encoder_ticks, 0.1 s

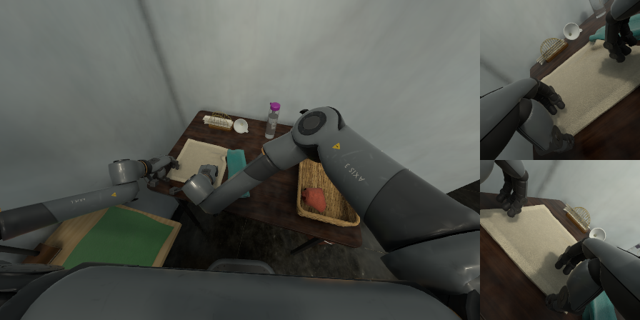R joints 88 7 -115 95 36 -72 131, 464 159 748, 11 -1 -99, 99 3 11, 46, tips 16 15 124, 26 78 125, 6 78 124, -15 78 121. L joints 9 85 -52 113 14 -18 65, 498 331 750, 10 -4 -99, -96 28 -11, 46, tips 17 -16 124, 26 -78 125, 6 -79 125, -15 -78 121. Torso joints 610. Base. Head 3 53. Camera 124 4 1357, 60 3 -80, 5 -100 0
3049,2126,734,3132,2458,1227,3538,46,16,15,124,26,78,125,6,78,124,-15,78,121,2147,3018,1454,3337,2210,1847,2786,46,17,-16,124,26,-78,125,6,-79,125,-15,-78,121,610,0,0,2048,2080,2648

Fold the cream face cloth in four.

3033,2113,721,3110,2447,1239,3543,46,17,15,124,26,78,125,6,78,124,-15,78,121,2142,2993,1447,3310,2166,1857,2809,47,17,-15,124,26,-78,125,6,-78,125,-15,-78,121,610,0,0,2048,2080,2648
